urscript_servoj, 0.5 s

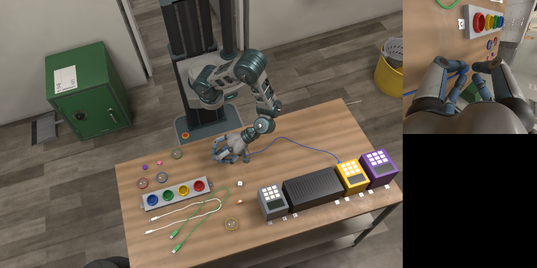R joints 1 -45 38 129 50 46 156, 454 -54 850, -6 -80 -60, -73 -37 57, 24, tips 0 -23 157, 19 0 155, 0 20 156, -23 0 157. Torso joints 555. Base. Camera 1169 -155 2186, -53 4 -84, 26 96 -12
servoj([0.0123, -0.7827, 0.6593, 2.2557, 0.8690, 0.7967, 2.7302])
rq_move(217)
set_thumb([0.000, -0.023, 0.157])
set_index([0.019, 0.000, 0.155])
set_middle([0.000, 0.020, 0.156])
set_ring([-0.023, 0.000, 0.157])
set_torso([0.555])
set_base([0.000, 0.000, 0.0000])

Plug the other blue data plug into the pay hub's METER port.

servoj([-0.0991, -0.8837, 0.4948, 2.3044, 0.9969, 0.7968, 2.5189])
rq_move(221)
set_thumb([0.000, -0.022, 0.156])
set_index([0.018, 0.000, 0.155])
set_ring([-0.020, 0.000, 0.155])
set_base([0.000, 0.000, -0.0001])
